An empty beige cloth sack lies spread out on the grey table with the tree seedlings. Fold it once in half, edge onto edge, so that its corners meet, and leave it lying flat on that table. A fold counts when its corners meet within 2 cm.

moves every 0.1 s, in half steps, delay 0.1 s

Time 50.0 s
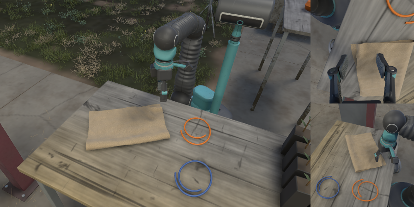C542 R507641424500600500514500401059e546608508

R493550519496502501464
R493556519494502499500
R492554517494502499493
R494546513
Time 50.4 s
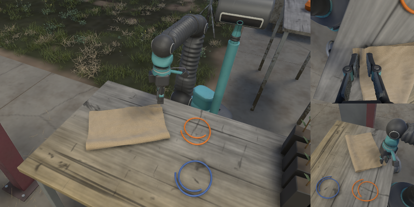C542 R506652427501600496512496401016e549609513

R497536507
R499530503
R500526500
R500516500
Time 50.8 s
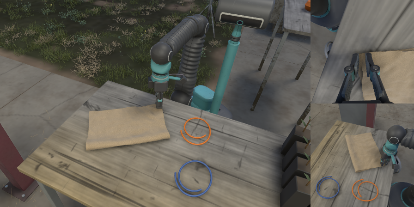C542 R505660429501600495512495401014e551610516

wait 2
R500506500500500500497
R499504503500500500495
R498504504500500500495
R499504506500500500496
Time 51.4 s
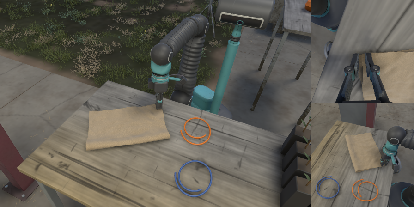C542 R505660429500600495512495401011e551610516

R500504507
R500506507
R500506507499500498500
R500506507
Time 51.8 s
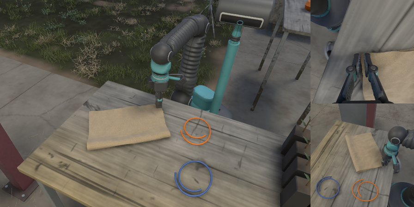C542 R505660430500600494512495401008e552610517

R499506506
R498504504
R499500503
R501494502503500501509
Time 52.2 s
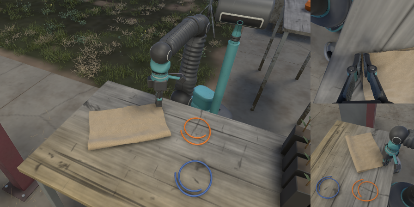C542 R505660431501600494512494401005e553610518

R501492502
R500494500500500500500
R499496498
R499494498500500500508
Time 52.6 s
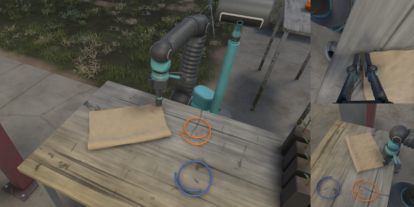C542 R505659431501600495512495401012e553610518

R501486497
R503476493502500499515
R506462487504500499500
R507450481506498501521
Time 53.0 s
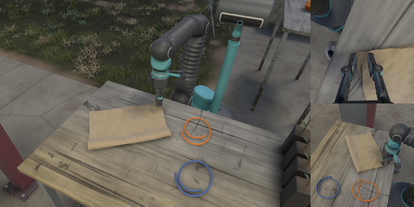C542 R505656430501600495512495401028e552610517

R508446480506498501500
R507448481504498499513
R506458484503498501500
R505472489503500501500
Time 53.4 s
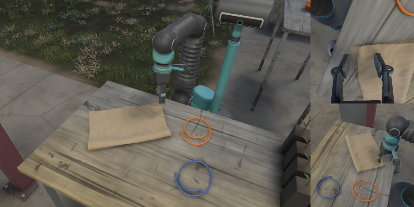C542 R507645426500600499513499401056e548609512

R504486495
hold
hold
hold
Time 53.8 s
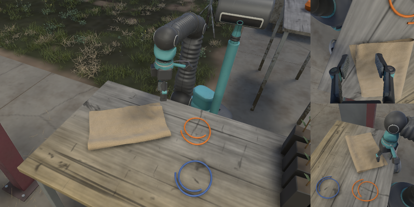C542 R508641425500600500513500401056e546609510

R493504512500498500500
R486510526
R478516543500498500500
R472522555500496500500
R465526569500494500500
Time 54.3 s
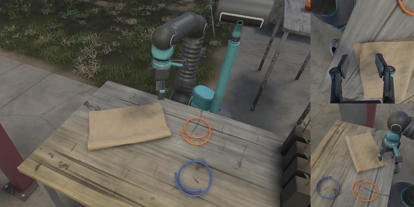C542 R505643430500600500514500401056e549609512

R460530577500494500500
R462528576501494502500
R467524566501496502500
R475518548501498502500
